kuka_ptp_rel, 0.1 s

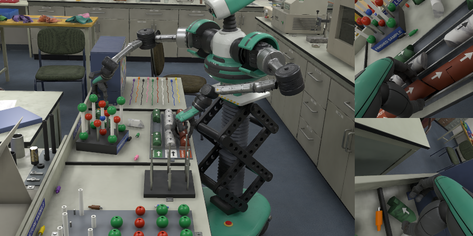R joints 91 53 -96 87 -125 100 -71, 533 -384 858, -17 -4 -99, 23 -97 0, 47, tips 15 16 124, 24 78 125, 6 78 125, -10 40 66, -22 39 60. L joints 90 74 -108 135 41 -48 49, 397 166 831, 0 4 -100, -87 49 2, 30, tips 16 -24 124, 24 -69 125, 5 -69 125, -10 -43 56, -22 -41 51. Torso joints 234. Base. Camera 1366 1590 1562, -51 -78 -36, -84 54 3

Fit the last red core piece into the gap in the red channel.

R: PTP_REL {A1 -0.46, A2 0.03, A3 -0.18, A4 0.00, A5 -0.20, A6 -0.45, A7 0.33}
R: GRIP(47.6)
L: GRIP(14.6)
L: SET_thumb({thumb_x -2.0, thumb_y 15.0, thumb_z 6.0})
L: SET_index({index_x 1.0, index_y -8.0, index_z 2.0})
L: SET_middle({middle_x 0.0, middle_y -7.0, middle_z 3.0})
